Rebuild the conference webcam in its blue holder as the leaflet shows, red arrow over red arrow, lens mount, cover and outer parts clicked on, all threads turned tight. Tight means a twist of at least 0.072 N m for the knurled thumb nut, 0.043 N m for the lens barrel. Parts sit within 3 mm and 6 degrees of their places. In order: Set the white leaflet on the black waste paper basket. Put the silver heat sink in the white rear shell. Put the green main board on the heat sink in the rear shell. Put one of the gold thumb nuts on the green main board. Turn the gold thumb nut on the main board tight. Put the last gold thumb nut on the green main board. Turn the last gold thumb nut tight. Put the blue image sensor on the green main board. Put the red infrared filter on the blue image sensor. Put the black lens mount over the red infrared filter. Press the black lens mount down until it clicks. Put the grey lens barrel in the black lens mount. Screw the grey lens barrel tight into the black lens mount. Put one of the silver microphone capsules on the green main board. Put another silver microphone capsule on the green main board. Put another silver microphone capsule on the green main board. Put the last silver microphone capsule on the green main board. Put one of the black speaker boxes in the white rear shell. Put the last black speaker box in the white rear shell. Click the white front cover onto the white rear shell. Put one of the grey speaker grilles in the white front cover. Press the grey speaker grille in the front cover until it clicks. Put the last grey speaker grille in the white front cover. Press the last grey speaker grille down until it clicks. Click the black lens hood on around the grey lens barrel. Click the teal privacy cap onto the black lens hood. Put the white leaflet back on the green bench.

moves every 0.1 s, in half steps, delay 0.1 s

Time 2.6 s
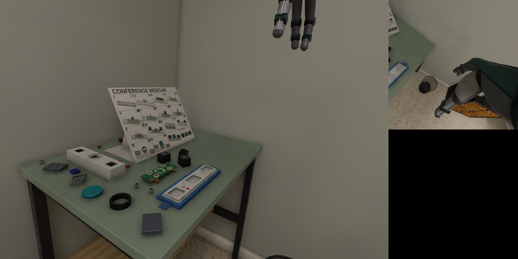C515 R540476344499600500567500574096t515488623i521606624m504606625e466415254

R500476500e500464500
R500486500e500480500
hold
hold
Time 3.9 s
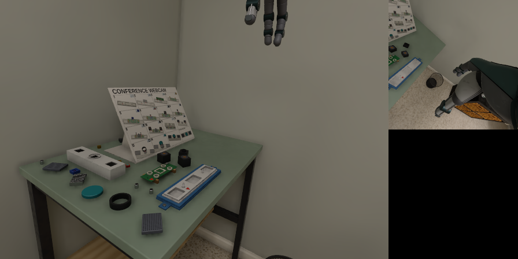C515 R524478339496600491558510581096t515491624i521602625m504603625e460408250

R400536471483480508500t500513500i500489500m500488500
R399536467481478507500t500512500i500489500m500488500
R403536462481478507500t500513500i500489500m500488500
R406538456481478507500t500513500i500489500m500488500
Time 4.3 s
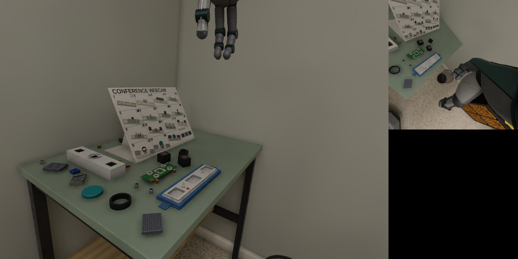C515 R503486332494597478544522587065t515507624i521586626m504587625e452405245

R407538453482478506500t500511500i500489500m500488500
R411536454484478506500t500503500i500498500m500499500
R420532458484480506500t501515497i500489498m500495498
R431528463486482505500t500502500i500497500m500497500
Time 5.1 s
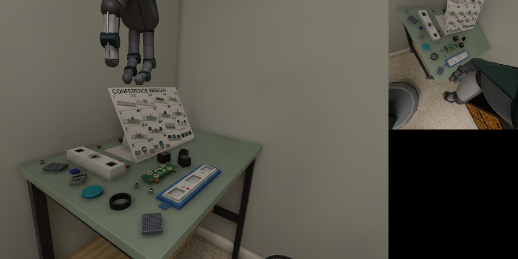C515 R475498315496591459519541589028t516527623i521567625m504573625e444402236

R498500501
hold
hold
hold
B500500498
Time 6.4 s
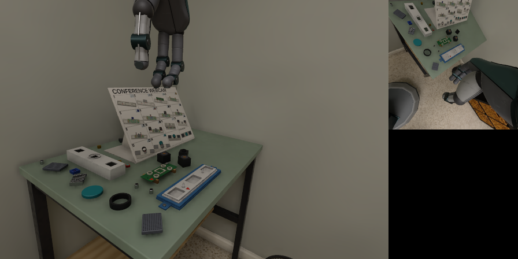C515 R489498312491591460531541586036t515521624i521572625m504572625e449402237

R502500499 B508500442
B509499437
B510499432
B511499428
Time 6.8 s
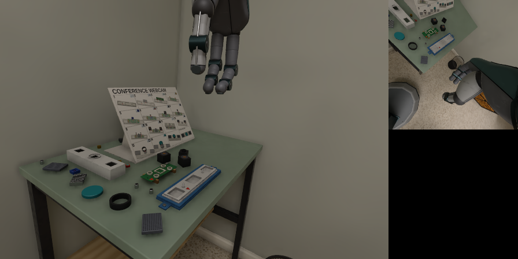C515 R505498306485591462544541580036t515521624i521572625m504572625e453402238

B511499425
B511499422
B512499419
B512499418
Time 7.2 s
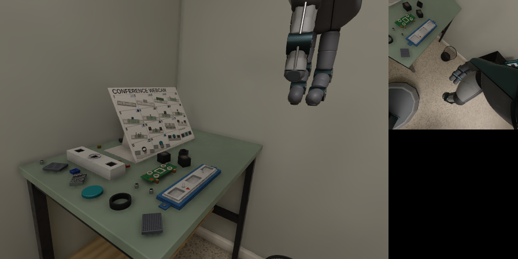C515 R528498291475591467563541566036t515521624i521572625m504572625e462402239

B512499416
B512499416
B513499415
B513499416
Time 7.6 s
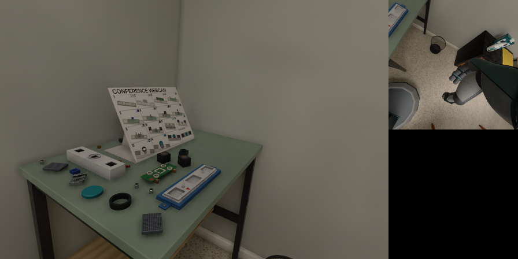C515 R547498271468591474578541548036t515521624i521572625m504572625e470402237

B512499417
B512499419
B512499421
B511499423
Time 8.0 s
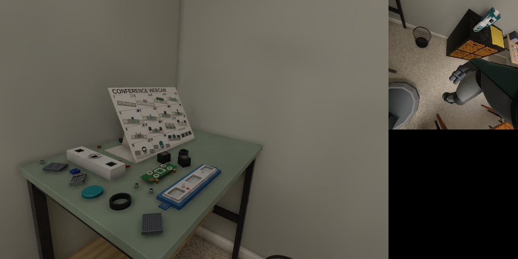C515 R560498247463591483587541527036t515521624i521572625m504572625e477402233

B510499427
B510499430
B510499435
B509499441
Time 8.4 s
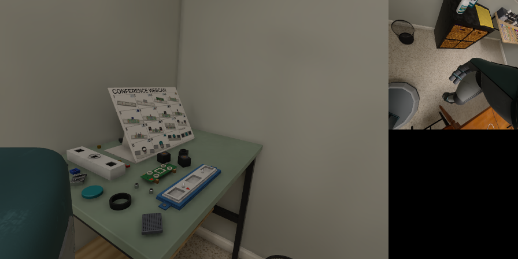C515 R566498226460591491591541510036t515521624i521572625m504572625e481402230

B508499446
B507499451
B506499457
R500500500 B505499464
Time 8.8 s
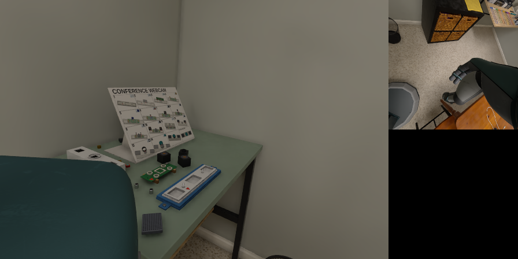C515 R568498206459591498591541493036t515521624i521572625m504572625e485402225

R499500502 B504499470
B503499477
B502500484
R500500500500498500500 B501500491
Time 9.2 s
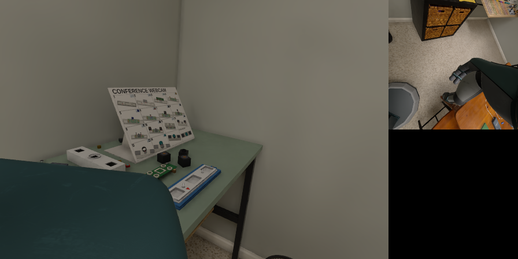C515 R567498198459591502590541486036t515521624i521572625m504572625e486402223

B502500497
B506500504
B514500513
B523500522
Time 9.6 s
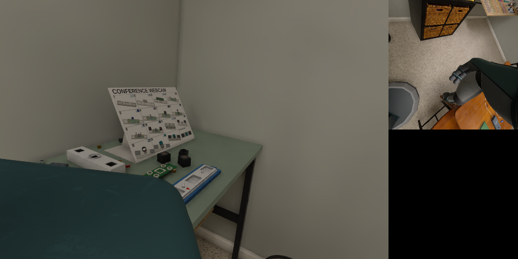C515 R569498197459591501590541486036t515521624i521572625m504572625e489402223

R504500501 B531501531
B539501538
R501500502 B546502543
B552502548
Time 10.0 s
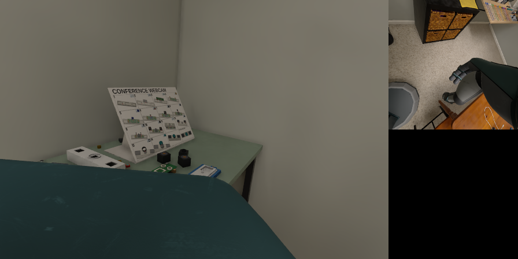C515 R586498206459591498591541494036t515521624i521572625m504572625e505402225

B558503553
B563503557
B567504560
B569504562
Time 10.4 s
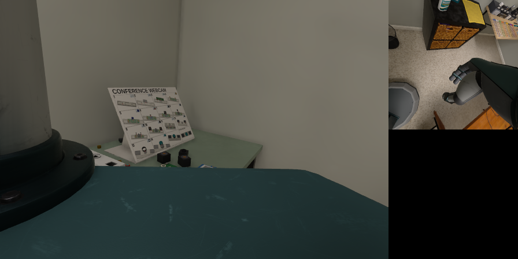C515 R613498226460591491591541508036t515521624i521572625m504572625e532402232

B570504563
B570505563
B571505563
B570504559
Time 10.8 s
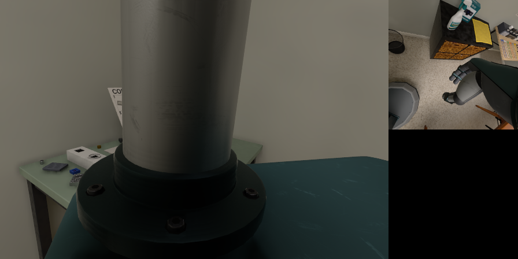C515 R641498255462591484588541526036t515521624i521572625m504572625e560402245

B567504556
B563504555
B558504551
B553503544
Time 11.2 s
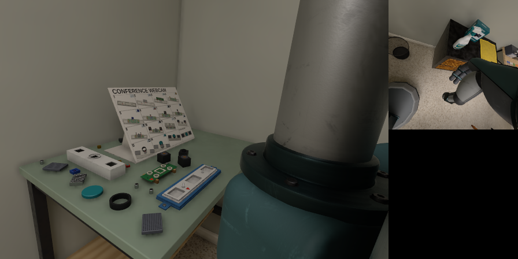C515 R663498285466591477582541540036t515521624i521572625m504572625e584402262

B547502538
B540502533
B532502528
B524501520
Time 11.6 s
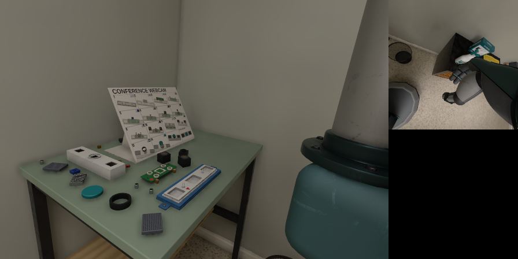C515 R674498308468591473576541550036t515521624i521572625m504572625e597402274

B515501511
R499500496 B507501506
B502501505
B501501510
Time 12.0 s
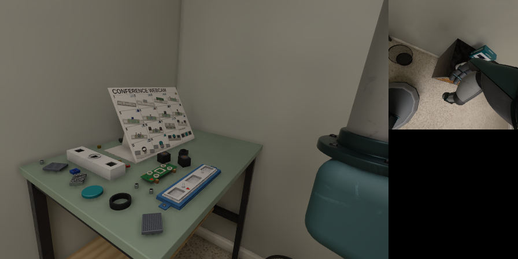C515 R677498314469591473575541552036t515521624i521572625m504572625e600402277

B503501518
B505501526
R501500502 B506501532
B507501538
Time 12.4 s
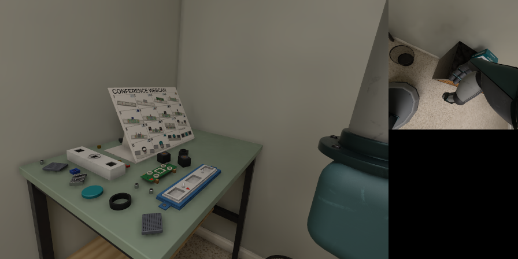C515 R675498321471591471572541556036t515521624i521572625m504572625e601402280

B508501544
B510501549
B511502555
R499500502 B512502560
